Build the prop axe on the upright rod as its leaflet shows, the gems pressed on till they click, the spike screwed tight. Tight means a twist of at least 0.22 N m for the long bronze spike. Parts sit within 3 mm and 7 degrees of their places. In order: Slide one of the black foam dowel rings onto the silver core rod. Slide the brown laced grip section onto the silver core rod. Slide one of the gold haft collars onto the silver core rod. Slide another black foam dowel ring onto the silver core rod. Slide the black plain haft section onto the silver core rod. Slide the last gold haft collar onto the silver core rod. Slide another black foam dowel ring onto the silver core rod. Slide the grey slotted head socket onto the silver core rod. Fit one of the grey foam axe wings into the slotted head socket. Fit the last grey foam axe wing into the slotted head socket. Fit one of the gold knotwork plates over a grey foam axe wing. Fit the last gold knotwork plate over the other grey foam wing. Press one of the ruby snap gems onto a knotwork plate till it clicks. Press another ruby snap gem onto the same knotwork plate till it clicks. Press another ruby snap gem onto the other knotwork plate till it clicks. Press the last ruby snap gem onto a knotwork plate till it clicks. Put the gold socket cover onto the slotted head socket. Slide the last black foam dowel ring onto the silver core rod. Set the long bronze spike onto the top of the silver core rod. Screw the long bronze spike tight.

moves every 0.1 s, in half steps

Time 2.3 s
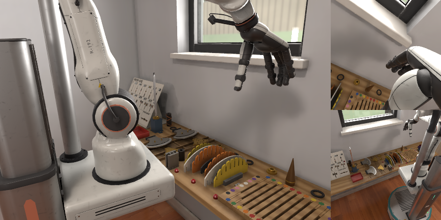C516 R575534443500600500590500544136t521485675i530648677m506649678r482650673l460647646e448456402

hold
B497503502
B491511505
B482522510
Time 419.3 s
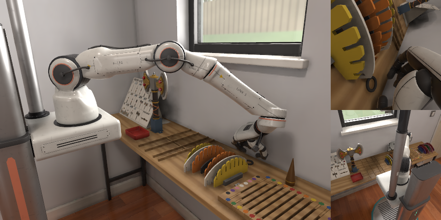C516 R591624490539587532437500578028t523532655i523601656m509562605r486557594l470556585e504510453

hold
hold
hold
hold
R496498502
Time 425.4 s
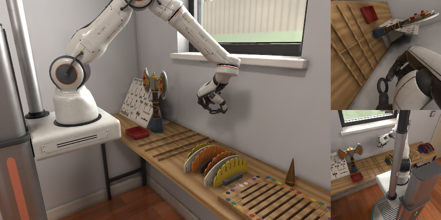C516 R554581523536587534433499574018t524539655i524593656m509564590r486561580l469559573e479459468

R441424558502492501500
R443424559503490503500
R444424557502490504500
R444426557502490504500
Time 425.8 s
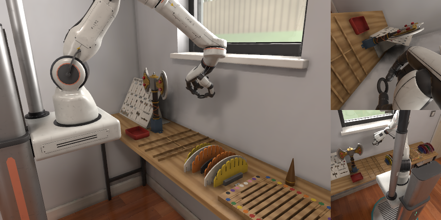C516 R542564537533587536428499569018t524539655i524593656m509564589r486561579l468559572e466449472

R443426562503490503500
R442428563502488501500
R442430566502486501500
R442434566502484501500
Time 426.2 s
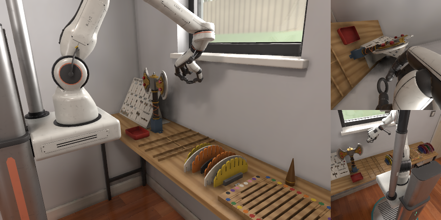C516 R529549551530587539422498563018t524539655i524593656m509564589r486561579l468559572e455443475

R441438568502482501500
R439442572502482501500
R438452573502480501500
R436460576504478501500
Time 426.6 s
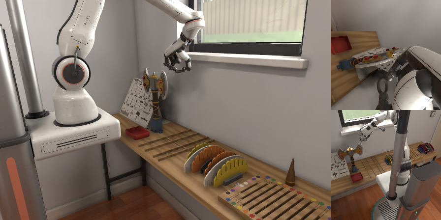C516 R515538568524587543414499551018t524539655i524593656m509564589r486561579l468559572e448440478

R433468579503476500500
R431478578502476501500
R429490578502476501500
R426500579503476500500
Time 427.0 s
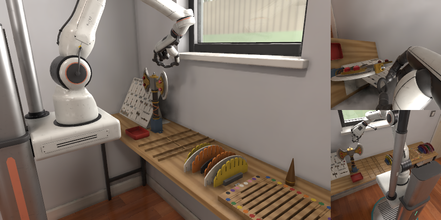C516 R500534586517587547406499535018t524539655i524593656m509564589r486561579l468559572e447442485

R426506576501478498500
R428512573501480498500
R437514562502482501500
R451516547502486501500
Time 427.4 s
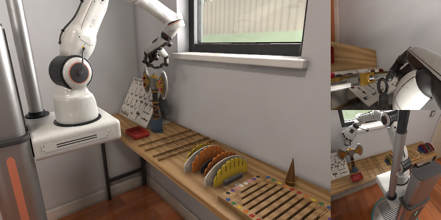C516 R485537601511587548402500521018t524539655i524593656m509564589r486561579l468559572e447445494

R472518526503492500500
R488518508
hold
R501502496t501504499i500496499
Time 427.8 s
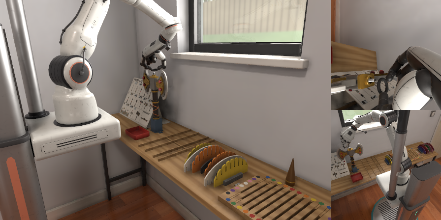C516 R482541604510587549402500519018t524539655i524593656m509564589r486561579l468559572e447446496

Rt501503499i500497499m500500501r499500501l501500501
Rm500499503r500499503l501499502
Rm500499504r500499503l501499503
Rm500499504r500499503
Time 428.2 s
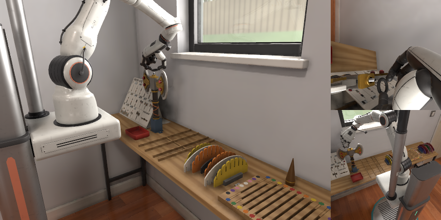C516 R482541604510587549402500519018t524539655i524593657m509563593r486560582l469558575e447446496

hold
R501498493
hold
hold
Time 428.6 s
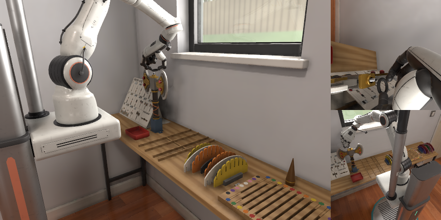C516 R483541603510587549402500519017t524539655i524593657m509563594r486559584l469558576e447446496

hold
R497496492497500503500
R498496485493500505500
R497496476490500505500
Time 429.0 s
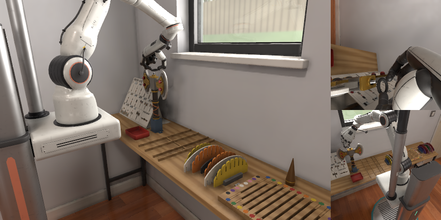C516 R482541601508588546402499519017t524539655i524593657m509563594r486559584l469558576e447446496

R494500471488500505500
R494508476490500505500
R498516487495500503500
R500522494l501499501
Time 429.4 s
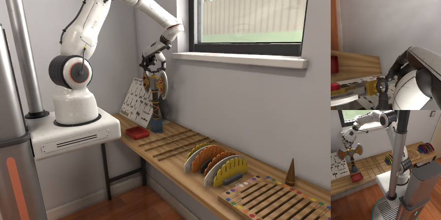C516 R481543597505591541402497519017t524539655i524593657m509563594r486559584l469558576e448447496

R498522496
R498520496
R500516497
hold
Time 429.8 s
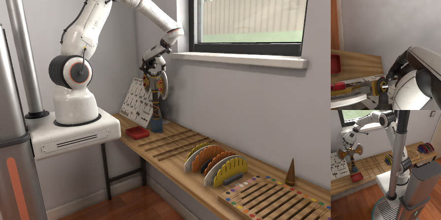C516 R481548597505591541402497519017t524539655i524593657m509563594r486559584l470557576e449448498

hold
R498498496
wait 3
Rt500501500i500498500
Rt501500500i500499500
Rt500499500i500501500
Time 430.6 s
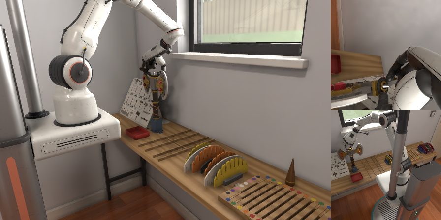C516 R481548597505591541402497519018t524539655i524593657m509563594r486559584l470557576e449448498

Rt500498500i500502500
Rt500497500i500503500
Rt499497500i499503500
Rt499495500i499506500m500499505r500499503l500499502
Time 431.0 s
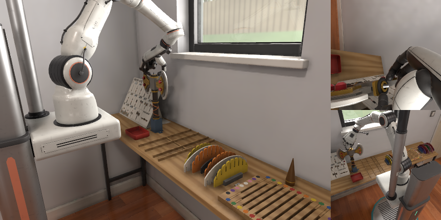C516 R481548597505591541402497519022t524536655i524596657m509563594r486559584l470557576e449448498

Rm500499508r500498507l500500504
Rm500500508l500500504
Rm500500505r500499504l500500504
Rm500500503r500500503
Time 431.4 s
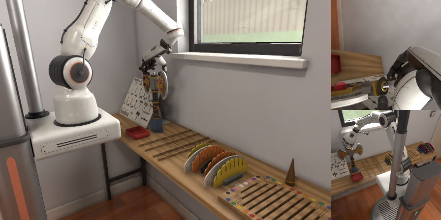C516 R481548597505591541402497519028t523532655i523601657m509562604r486557591l469557581e449448498

Rl501500502
R500492497r500500502
R500482497l501499501
R500468497
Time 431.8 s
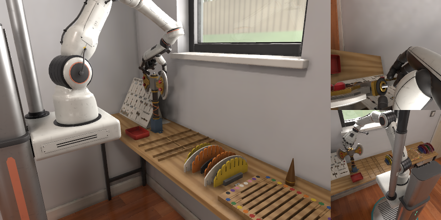C516 R481547597505591541402497519028t523532655i523601657m509562605r486557593l470556583e449447497

R500452497l500499501
R500450497
R498460496
R498480499
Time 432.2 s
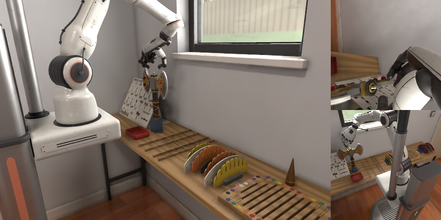C516 R481537597505591541402497519028t523532655i523601657m509562605r486557594l469555584e447445495

R498492499
hold
hold
hold
R495496490499502502500
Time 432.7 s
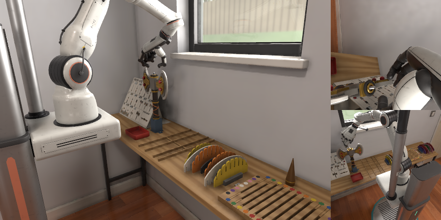C516 R481537597505591540402497519028t523532655i523601657m509562605r486557594l469555584e447445495

R489494482497506503500
R480490472495512506500
R469490462492516509500
R463496454489522512500
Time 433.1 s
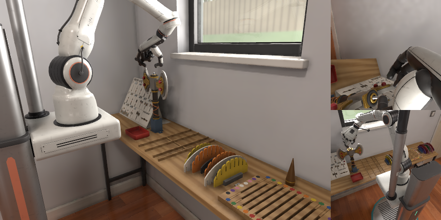C516 R476535591504593535405493530028t523532655i523601657m509562605r486557594l469555584e443442491

R461506447487526515500
R462516446484528515500
R468526448484530515500
R473538452487530515500
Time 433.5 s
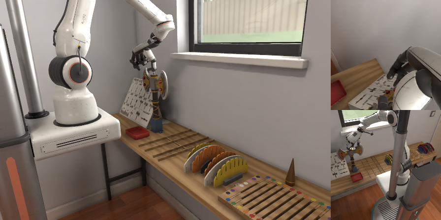C516 R468541579500597524415487552028t523532655i523601657m509562605r486557594l469555584e436438483

R479546455487528515500
R482552457485528514500
R485556460485530514500
R487562460485530514500
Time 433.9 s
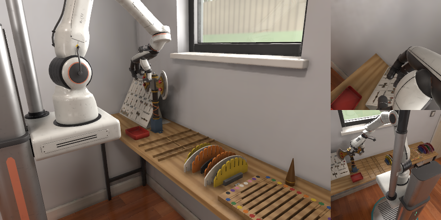C516 R463553570493599514431485571028t523532655i523601657m509562605r486557594l469555584e435436480

R492566458485530514500
R494566458487528512500
R494566458487530512500
R497566458487530512500
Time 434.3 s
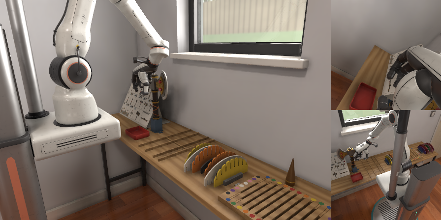C516 R462568561484599506451487586028t523532655i523601657m509562605r486557594l469555584e438437480

R497566458487530512500
R499564456487530512500
R498560453487528512500
R500558452487528512500
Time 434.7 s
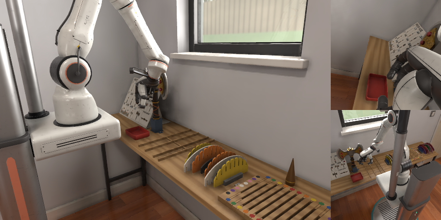C516 R461581552475597501471491595028t523532655i523601657m509562605r486557594l469555584e444440482

R500554452487528512500
R500544457489524509500
R499534465489520506500
R500522476492514503500
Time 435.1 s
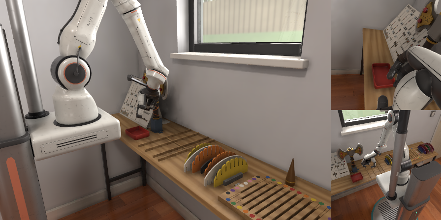C516 R460591543467594499490498599028t523532655i523601657m509562605r486557594l469555584e450442483

R500512484496508502500
R499504492
hold
hold
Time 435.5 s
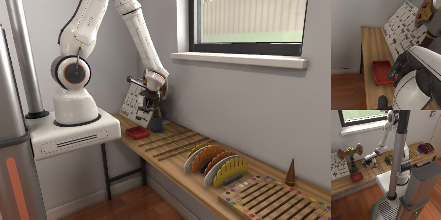C516 R460593541466594498494500600028t523532655i523601657m509562605r486557594l469555584e451443483

hold
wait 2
R500500500
hold
R500500500
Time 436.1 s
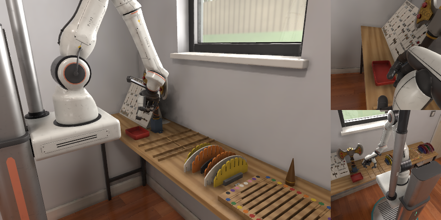C516 R460593541466594498494500600028t523532655i523601657m509562605r486557594l469555584e451443483

hold
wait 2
R506498500500504500500
R524498500500510497500
R548496500499518492500
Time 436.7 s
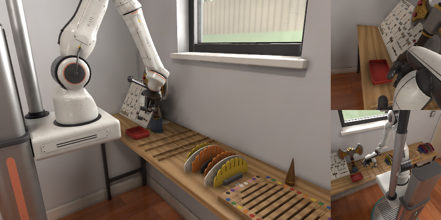C516 R464593541467594499499500600028t523532655i523601657m509562605r486557594l469555584e451443483

R574492498499528489500
R600490492496538486500
R622486482496546483500
R638480467496552480500
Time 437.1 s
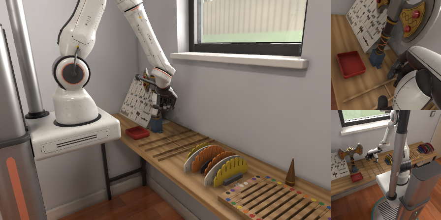C516 R488591539478597506530501596028t523532655i523601657m509562605r486557594l469555584e450441478

R651474446494560479500
R658468423492566479500
R658460399490570481500
R649454376489574482500
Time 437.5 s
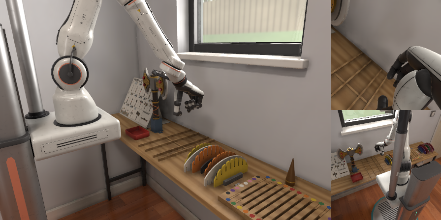C516 R523584520494600508573499569028t523532655i523601657m509562605r486557594l469555584e448439471

R631452357489576485500
R612450343489576488500
R587448334488574492500
R563448334490572496500
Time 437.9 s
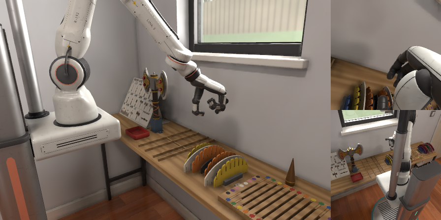C516 R546575486502600503598497519028t523532655i523601657m509562605r486557594l469555584e444437464

R544448341491568498500
R523452355494560500500
R507454373496554502500
R496464393496546502500
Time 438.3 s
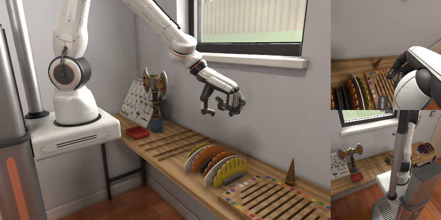C516 R550567456502600501597499475028t523532655i523601657m509562605r486557594l469555584e438435460

R490470414496538502500
R487480436497530503500
R492486458497520503500
R494492479
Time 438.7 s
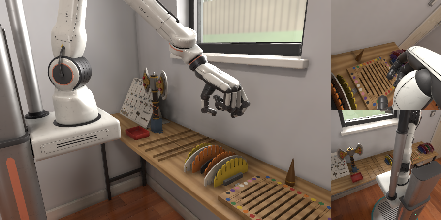C516 R548563443501600501590500457028t523532655i523601657m509562605r486557594l469555584e435434458

hold
hold
hold
hold
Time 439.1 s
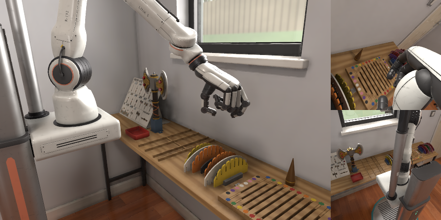C516 R547563443500600500590500457028t523532655i523601657m509562605r486557594l469555584e435434459

hold
R499500502500502500500
hold
hold
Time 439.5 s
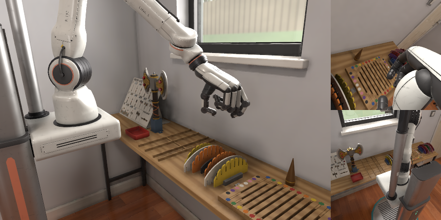C516 R547563443500600500590500456028t523532655i523601657m509562605r486557594l469555584e435434459

hold
Ri500501501m500500501
Rt501495508i500508510m499501511
Rt500480519i502525520m498508538
Rt502464520i504538517m499544563
Rt499464510i509534506m496574554
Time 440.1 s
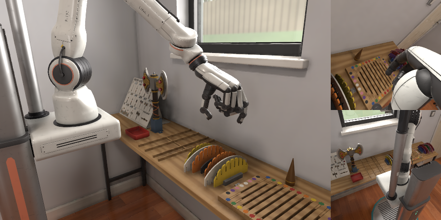C516 R547563443500600500590500456072t524510675i525631677m505575651r486557594l469555584e435434459

Rt498475501i509517500m500566529
Rt497489498i506506499m504540505
Rm504518499
Rt499499500
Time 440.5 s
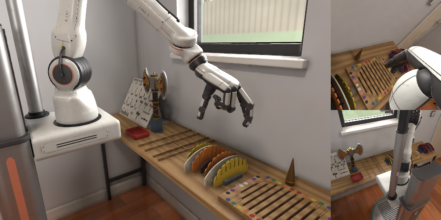C516 R547563443500600500590500456136t522485675i534648677m508646678r486557594l469555584e435434459

Rt500499500
hold
hold
hold
R506504500t500504501i500491501m500495500
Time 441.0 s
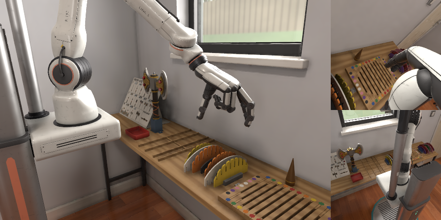C516 R547563443500600500590500456136t521484675i534649677m509649678r486557594l469555584e435434459

R517510502t500510501i500486501m500489500
R534518503t500511501i500486501m500487500
R551526502t500512500i500488500m500487500
R570538503t500512500i500488500m500488500
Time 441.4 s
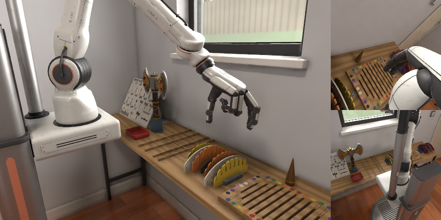C516 R555568444500600500590500456113t521498677i534630678m509634678r486557594l469555584e444437458

R581542505t500512500i500489500m500488500
R588544506t500512500i500488500m500488500
R590546504t500512500i500488500m500488500
R591546503t500511500i500488500m500488500
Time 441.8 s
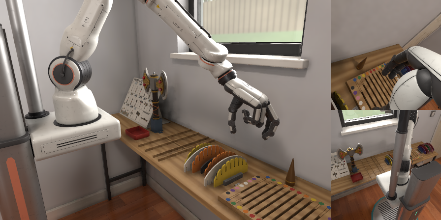C516 R574579445498600500590502456081t521514677i534614678m509618678r486557594l469555584e464446458

R592544504t500510500i500489500m500488500
R592544504t500510500i500495500m500489500
R592544504t500509500i500496500m500495500
R591544503498500496500t500499500m500499500
